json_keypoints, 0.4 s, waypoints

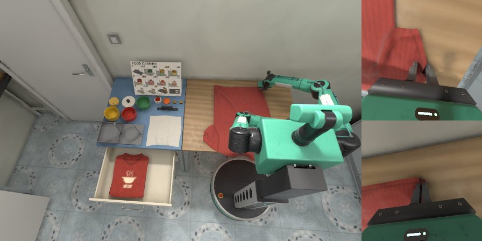R 763 -98 193, 29 0 -96, 0 -100 0, 4. L 293 -219 189, 0 1 -100, 0 -100 -1, 23. Base. Camera -300 485 1625, 45 7 -89, 6 -100 -5
{"right": {"points": [728.0, -98.2, 307.8, 762.9, -86.2, 193.0, 762.9, -110.3, 193.0]}, "left": {"points": [293.3, -220.5, 309.2, 293.1, -241.1, 189.0, 293.2, -197.8, 189.4]}, "base": [0.0, 0.0, 0.000]}

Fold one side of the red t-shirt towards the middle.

{"right": {"points": [728.2, -98.1, 307.5, 763.1, -85.7, 192.7, 763.0, -110.9, 192.7]}, "left": {"points": [293.2, -220.0, 307.3, 293.0, -238.4, 187.3, 293.1, -201.0, 187.4]}}
